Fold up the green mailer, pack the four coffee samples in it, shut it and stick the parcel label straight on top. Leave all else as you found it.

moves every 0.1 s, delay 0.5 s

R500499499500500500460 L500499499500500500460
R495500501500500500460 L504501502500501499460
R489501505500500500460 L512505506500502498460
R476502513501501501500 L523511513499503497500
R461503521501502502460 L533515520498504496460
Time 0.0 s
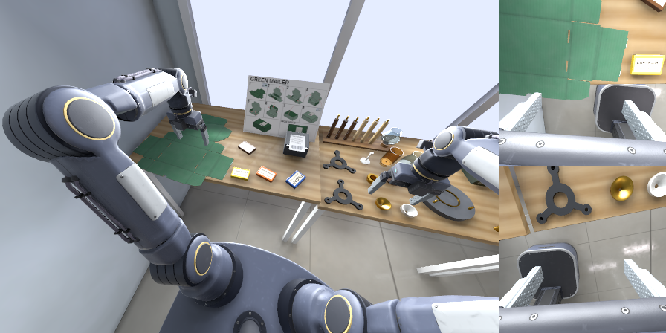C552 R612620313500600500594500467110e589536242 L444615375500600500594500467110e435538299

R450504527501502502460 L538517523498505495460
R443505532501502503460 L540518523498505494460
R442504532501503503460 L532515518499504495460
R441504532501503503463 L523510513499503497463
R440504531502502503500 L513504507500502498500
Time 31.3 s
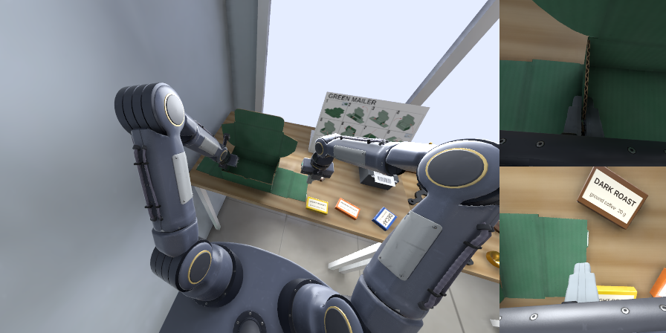C552 R566655349500600504598500478000e583551286 L477664385516588545594500467002e454545320

R492501503
R493499502
R495496502502500500500
R496492502508500499500
R495489502514501498500
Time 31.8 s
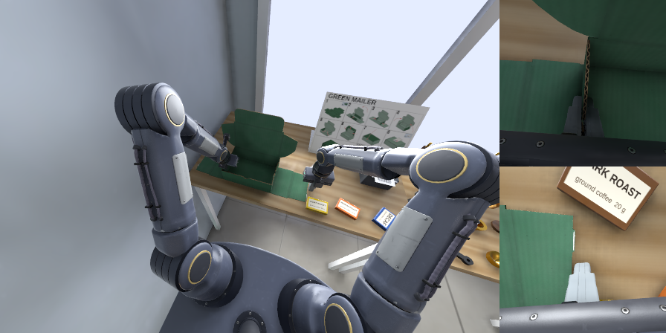C552 R569666347500600500598500480000e585556290 L477664385516588545594500467002e454545320

R493487501516506497500
R491486501513511498500
R489484502509513502500
R487484502505512508500
R486482503501506514500
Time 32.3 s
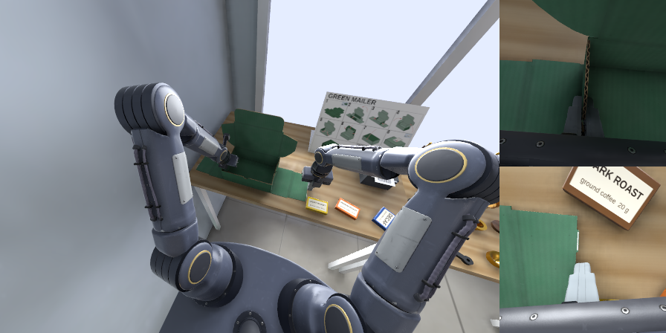C552 R568664348501600504598499480000e584554289 L477664385516588545594500467002e454545320

R484480505498499517500
R480477507495493517500
R476476509493491515500
R474477510493494511500
R473478510494498506540
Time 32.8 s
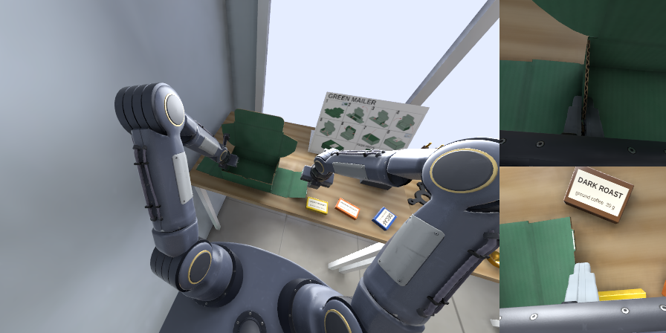C552 R566657348504597523593505463000e578545281 L477664385516588545594500467002e454545320

R472479509496500502540
R472482509498500501540
R472487509500500501540
R472492509500500500540
R474495508500500497540
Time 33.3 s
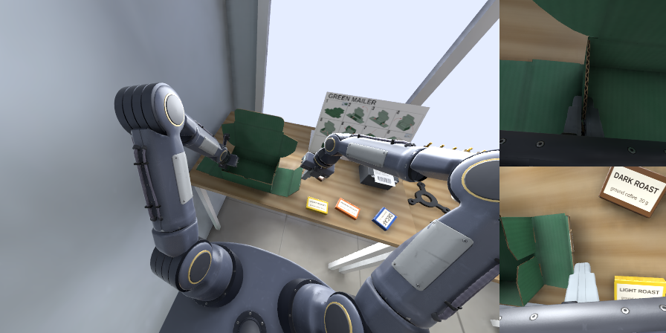C552 R556646351478597512591525468000e588549280 L477664385516588545594500467002e454545320

R478498507499500494536
R481502506497500493500
R483507506497500492500
R483511506497500491500
R483514506497500491500
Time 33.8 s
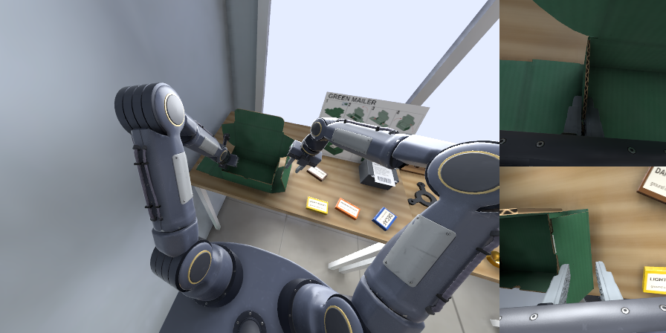C552 R542638356476597509591526467042e582549285 L477664385516588546594500467002e454545320

R487515505497500491500
R490516503498500491475
R490516503502500493500
R490516504507500496500e489502503
R494514504511500496500e492496497
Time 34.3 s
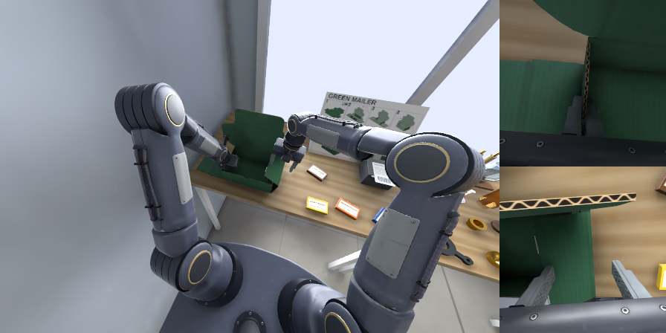C552 R533639359487599505593514467078e570551292 L477664385516588546594500467002e454545320

R498514505514500495481
R501515506515500494500
R504516506515499495500
R503511503509499497500
R502505501503500499500
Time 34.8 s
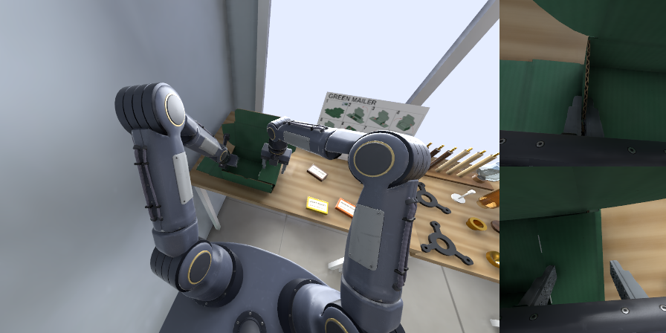C552 R526648362502600506594500466065e560555298 L478664385516588546594500467002e454545320

hold
hold
R504508502507500497492
R507514504513500495486
R505513504515500494500
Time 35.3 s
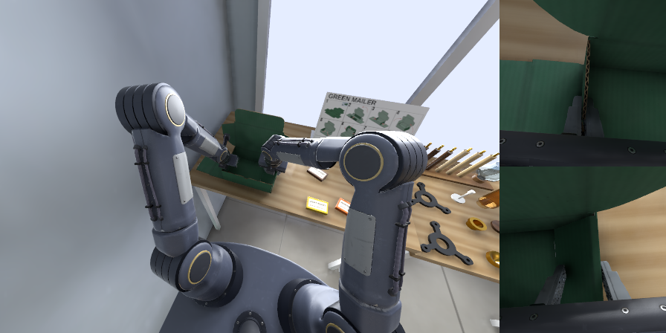C552 R526655365510595528594500467047e553551295 L478664385516588546594500467002e454545320

R505509505515500495488
R503504503509500497500
R503500501503500499491
R506497499
R508495498
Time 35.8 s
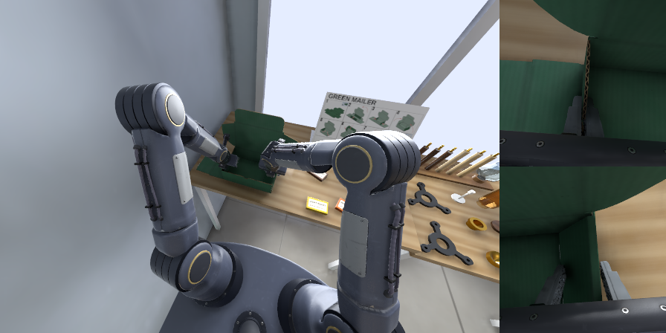C552 R528658366513592538594500467042e548551294 L478664385516587546594500467002e454545320

R508496498
hold
R506499498500501498485
hold
hold
